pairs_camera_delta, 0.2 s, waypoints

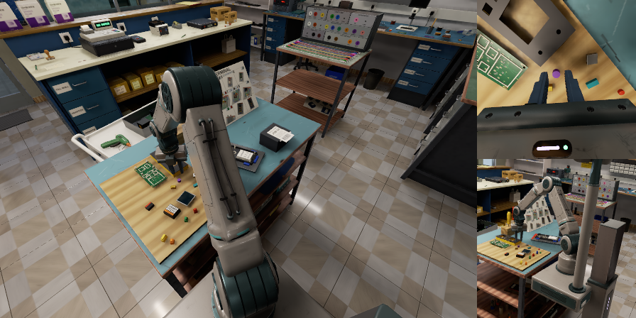R -257 49 852, 1 71 70, 99 -9 8, 25. Base. Camera 704, 0 -71 -70

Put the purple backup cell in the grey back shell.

position x=+0 y=+10 z=+1 rotation rx=+0.2 ry=-0.2 rz=+0.2 | base forward=+0 left=+0 turn_left=+0.0
